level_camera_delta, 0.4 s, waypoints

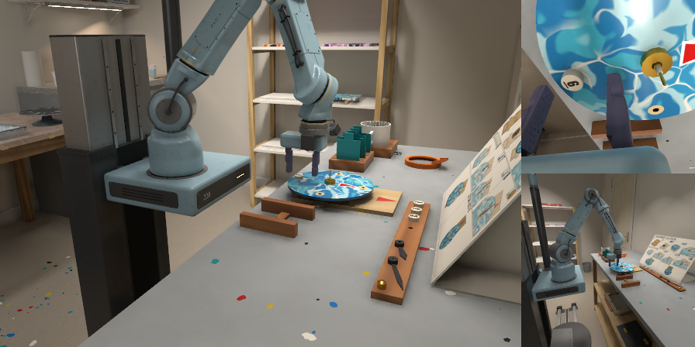R 120 306 977, -1 100 0, 89 1 -46, 55. Base. Camera 364, 0 30 95, 100 1 0

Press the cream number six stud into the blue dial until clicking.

R523505490501496500500 B500500500
